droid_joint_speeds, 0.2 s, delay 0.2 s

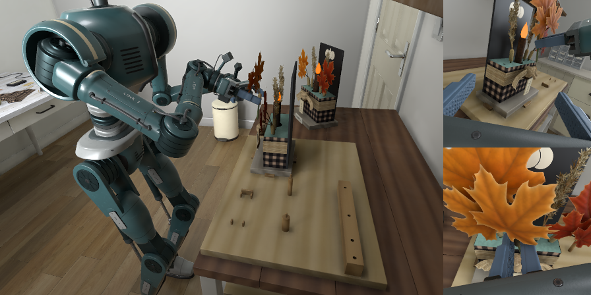R joints 58 4 -85 112 -9 -107 -116, 453 61 221, 92 1 -40, 13 -95 29, 10. L joints -18 19 23 112 110 -68 101, 389 243 163, 58 -82 1, -81 -58 -1, 110. Torso joints 451. Base. Camera 594 -761 545, -27 82 -50, 96 27 -7

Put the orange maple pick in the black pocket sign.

[0.15, -0.32, 0.11, -0.81, 0.14, 0.50, -0.09, 0.93, 0.00, 0.00, -0.01, 0.01, -0.01, 0.01, 0.01, 0.00, 0.000, 0.000, 0.000, 0.00]
